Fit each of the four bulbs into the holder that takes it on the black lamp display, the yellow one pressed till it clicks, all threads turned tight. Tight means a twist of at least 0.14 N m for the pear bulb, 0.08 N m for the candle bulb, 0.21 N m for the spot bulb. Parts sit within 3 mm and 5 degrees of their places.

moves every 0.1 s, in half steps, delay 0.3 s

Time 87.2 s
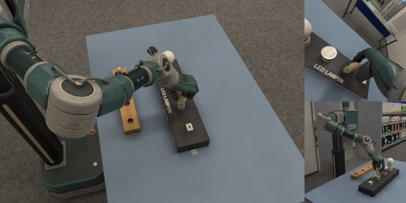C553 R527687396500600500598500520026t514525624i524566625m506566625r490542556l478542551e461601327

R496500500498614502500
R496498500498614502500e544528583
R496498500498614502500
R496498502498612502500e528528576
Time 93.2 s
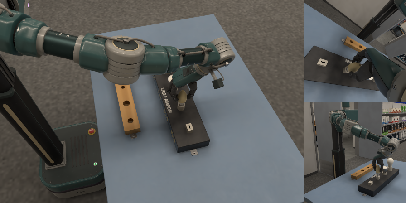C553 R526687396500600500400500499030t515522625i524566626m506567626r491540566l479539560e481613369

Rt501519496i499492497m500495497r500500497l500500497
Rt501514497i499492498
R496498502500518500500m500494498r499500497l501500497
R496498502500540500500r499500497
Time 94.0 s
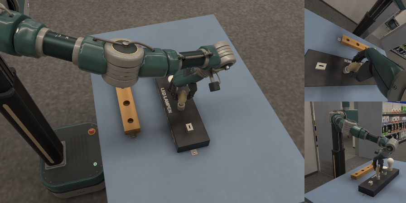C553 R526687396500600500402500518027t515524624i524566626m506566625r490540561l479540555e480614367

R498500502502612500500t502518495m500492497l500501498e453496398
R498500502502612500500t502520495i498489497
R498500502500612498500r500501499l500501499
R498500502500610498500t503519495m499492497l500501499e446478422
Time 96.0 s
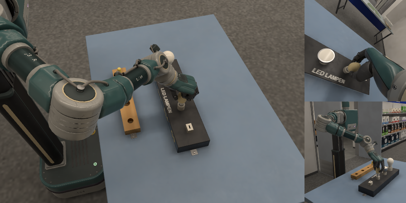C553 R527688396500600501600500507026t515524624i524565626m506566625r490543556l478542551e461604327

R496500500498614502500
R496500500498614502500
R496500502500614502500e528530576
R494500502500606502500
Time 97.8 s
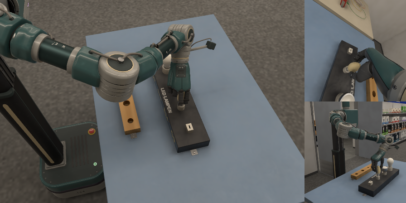C553 R526688396499600500501500400031t515522624i524568626m506568625r490543556l478542551e477617359

R498498502502388500500r500498506l500500504
R498498502502388500500m501501500r500500504l500500502e458468419
R498498502502390498500r500501503l500500502
R498498504500390498500r500500502
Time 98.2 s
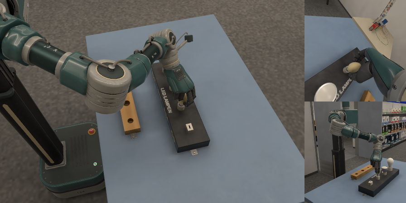C553 R526688395499600500567500426040t515519624i524574625m506573625r490540560l479540555e473612347

R498500504500390500500r500500502e456478443
R498498502502402500500r500500502l500500502e469468460
R500498502504416500500
R498498502502428500500
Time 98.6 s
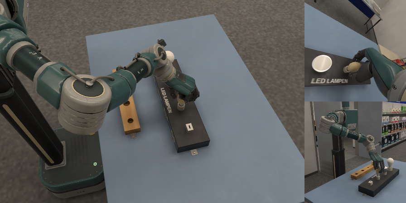C553 R526688396500600499600500497040t515519624i524574625m507574625r490540564l478540558e464607331

R500496502502440500500l501499501e506464502
R500496502502452500500
R500496500502458498500
R498500500500458498500
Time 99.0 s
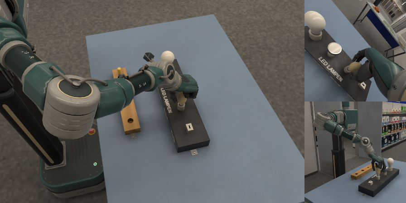C553 R526688396499600499584501554040t515519624i524574625m507574625r490541566l478540559e460601326

R500498500500458498500
R498500504500450500500e489558491
R496498504500442500500e490574495
R494498500500436500500e496572506
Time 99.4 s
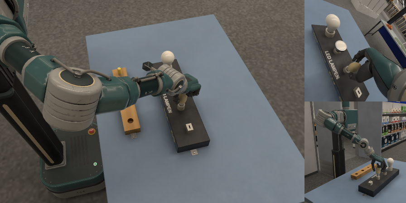C553 R527688396500600500567500575040t515519624i524574625m507574625r490540566l479539560e461596327

R496496502500426500500
R496500502500408500500
R498500504500394500500
R498500504500388500500
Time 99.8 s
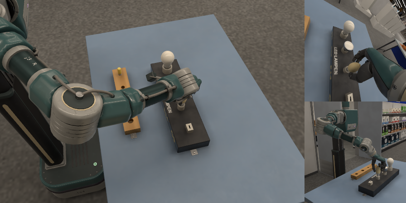C553 R526688396500600500526500596039t515519624i524574625m507574625r490540566l479539560e460608327

R496498502500388500500
R496498502498386500500e554504614
R496498500498386498500e553490618
R498496500496388498500
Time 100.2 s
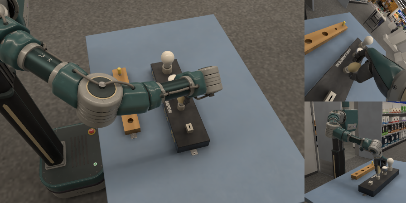C553 R526688396500600501453499588039t515519624i524574625m507574625r490540566l479539560e469616340

R498494498496400500500
R498496498496424500500
R500496498496452498500
R500498498496478498500
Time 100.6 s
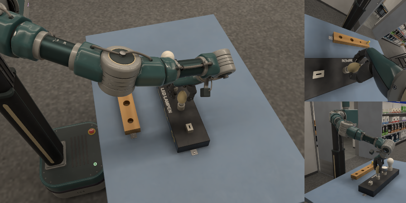C553 R526688396500600502407499537040t515519624i524574625m507574625r490540566l479539560e479615361

R498498500
hold
hold
hold
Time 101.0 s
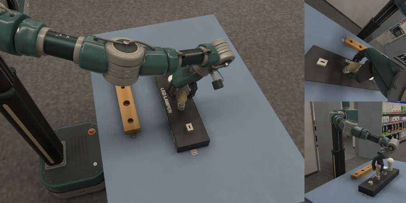C553 R526688396500600501400500499040t515519624i524574625m507574625r490540566l479539560e481615369

Rt500502500i500499500m500498500
Rt500505500i500496500m500495500
hold
Rt500505500i500496500m500495500
Rt500499500i500496500m500495500
Ri500496500m500495500
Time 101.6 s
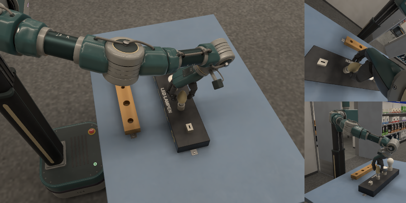C553 R526688396500600500400500499034t515522624i524572625m507571625r490540566l479539560e481615369

Ri500496500m500499500
Ri500496500m500501500
Ri500495500
Rt500507499i499498500m500496499l500500499
Rt500513498i499496499m499493498r500500497l500500498
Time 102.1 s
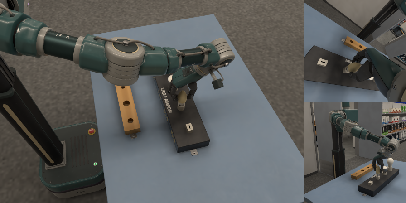C553 R526688396500600500400500499030t515521625i524567625m507567626r490540566l479539560e481615369

Rt500510498m499494498l501500497
R496498502500502500500t501510498i499495498r500500497
R496498502500518500500t501511498i499494498m500494498r500500497l501501497
R496498502500542500500t501512497m500493498r500500497
R496500502500572498500m500494498r500500497l500500498e491502457
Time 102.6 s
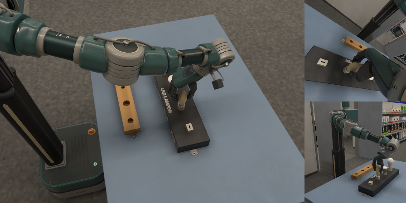C553 R526688396500600500400500499027t515524624i524566626m506566625r490540564l479539558e481615369

R496500502500596498500r500500497l500500498
R498498502500608500500t501513497i499494498m500494498l500500498
R498500502502612500500t501515496i499493498m500493497r500501497l500501498e461502401
R498500502502612498500t501517496i499492498m500492497l500501498
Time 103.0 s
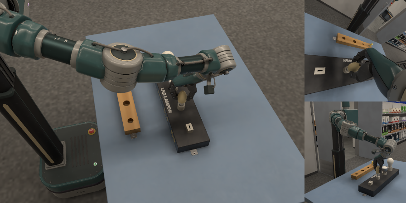C553 R526688396500600500404500527027t515524624i524565625m506565625r490540561l479540555e479615364

R498498502500612498500t501518496
R498498502500612498500t502518496r499501499l500501499e441484407
R498498500500610498500l500501499
R498498500502594498500e462466445
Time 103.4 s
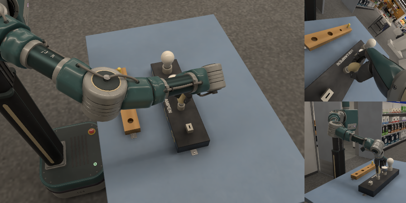C553 R526688396500600500461500592026t514524624i524565625m506565625r490541557l479540552e471615344

R498500502502574498500m500491497r500501499
R498500502500564498500e491454483
R496498502500560498500e506440498
R496500502500552500500
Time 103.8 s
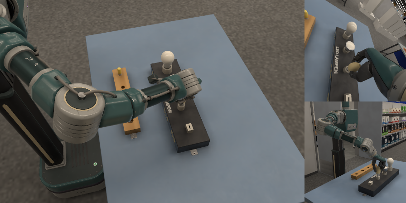C553 R526688396499600500532500595026t514524624i524565625m506566625r490542557l478541551e461610328

R496500502500546500500
R494500502500544500500t502514497i498493498m499492497
R494500502500546500500t503516496i498492498m499491497
R496500502500550502500t503517495i498491497r500501500
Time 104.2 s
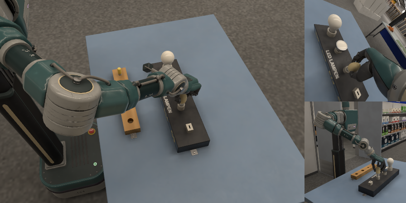C553 R527688396500600500566500575026t514524624i524565625m507566625r490542556l478541551e461599327

R496500502500562502500
R496500502500574500500e507530511
R496498502498588498500
R496498502498600500500e533522541
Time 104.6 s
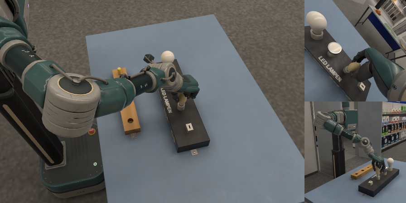C553 R527688396499600500588501548026t515525624i523566625m506566625r490543556l478541551e460599326

R498498502500608500500
R498498500500612500500
R496498500498614502500e548526580
R496498500498614502500
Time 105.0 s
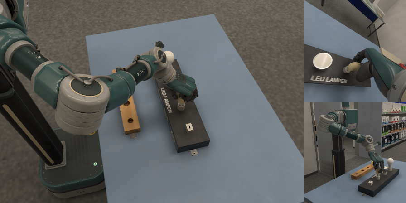C553 R527688395500600500599500485026t515525624i523566625m506566625r490543556l478541551e464605330

R496498502498610502500e536524579
R496498502500606502500
R494498502500596502500
R494498502500576502500
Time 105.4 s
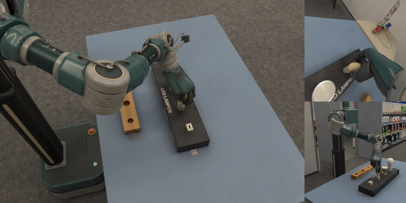C553 R527688395501600501558500418026t514524624i523565625m506565625r490543556l478541551e473610345

R494498502498554502500
R494498502500532502500t508517496i499493498m500490496
R494498502500514500500
R496498502t510517496i498492498
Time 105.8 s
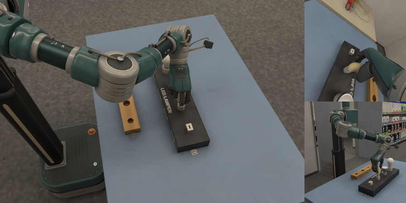C553 R526688395500600501505501400026t510525623i524565625m506566625r490543556l478541551e477616357

hold
hold
Rt505510498i499495499m500495498
R498496502t500501500i500499500m500499500
Rt499499500i500501500m500501500
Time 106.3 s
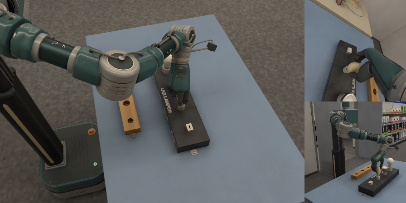C553 R526688395500600500491500400025t511524624i524565625m506565625r490543556l478541551e478617360

R498496502t500498500i500501500m500502500
R498484502500492500500t500498500i500502500m500502500
R496466502500478500500t500498500i500502500m500502500e501474484
R492438505500454500500t502494500i500508500m500508500r500499502l500499502e497454464
R481420515500432500500t503496500r500498506l501498505e492446451
R451436536500422500500t503497501m500506500r500499504l500499504e487458453
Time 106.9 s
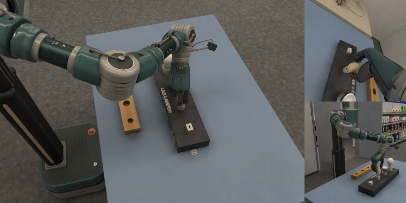C553 R526687395500600500493500400030t511522624i524567625m506567625r490543556l478541551e478616359

R421468558500420500500t502500501r500497504e488478467
R408492571500418502500t502500500i499501500m500501500r500498504l500500502e493488483
R408504571500418502500e495496490
R408510571500420500500t501500500e498496496
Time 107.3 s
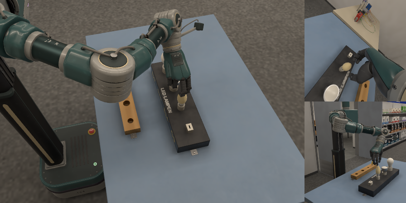C553 R524675397500600500529500404042t513518624i524575625m506574625r490541560l479540554e476607350

R407516569500420500500r500501502l500500502
R407522569500420500500
R409530569500418502500
R411534570502418502500l501500501e503512512
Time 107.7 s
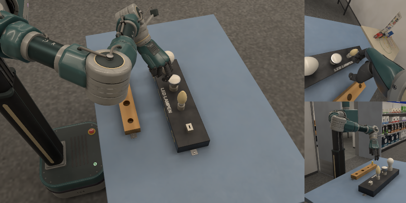C553 R505673412500600500577500437043t515518624i524576625m506576625r490539564l478540557e475605348

R413538568502420500500e507508517
R415542566502420500500e506514521
R417546562500424500500l500499501e508518523
R430544553500436502500
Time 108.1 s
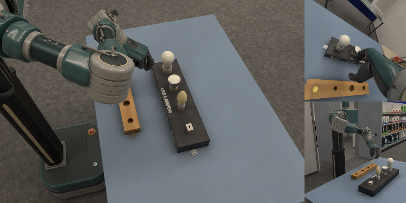C553 R485680428500600499600500498043t515518624i523576625m506576625r490540566l478540559e476607350

R445536542502454502500
R466526526502476500500
R483516513
R496508504500500500500
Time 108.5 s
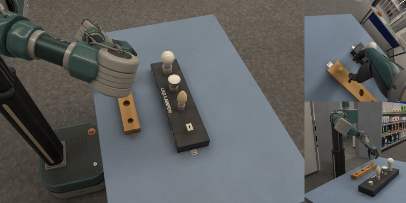C553 R468689441500600499587500550043t515518624i523576625m506576625r490540566l479539560e478611357

hold
hold
hold
hold
